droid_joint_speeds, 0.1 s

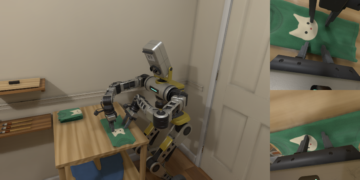R joints 85 -2 -80 60 86 -99 68, 479 50 804, -11 1 -99, -10 -99 0, 42. L joints 87 31 -91 132 55 -92 95, 387 59 806, 52 -6 -85, -10 -99 0, 42. Torso joints 248. Base. Camera 870 1027 1488, -47 -81 -36, -87 49 2

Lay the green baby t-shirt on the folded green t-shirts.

[-0.03, 0.00, -0.02, 0.00, -0.02, 0.03, -0.01, 0.62, -0.04, 0.00, -0.03, 0.04, -0.06, -0.01, 0.04, 0.62, 0.000, 0.000, 0.000, 0.00]
